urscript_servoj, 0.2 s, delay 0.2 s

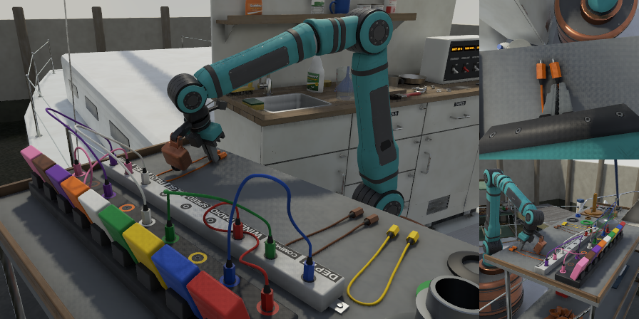R joints 41 9 101 -13 92 -29, 472 -424 17, -42 7 -91, 18 98 0, 3. Camera 1389 131 436, -83 -42 -37, -46 89 0
servoj([0.7183, 0.1510, 1.7565, -0.2196, 1.6112, -0.5041])
rq_move(247)

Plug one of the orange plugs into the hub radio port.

servoj([0.7266, 0.1432, 1.7081, -0.1930, 1.6757, -0.4687])
rq_move(254)
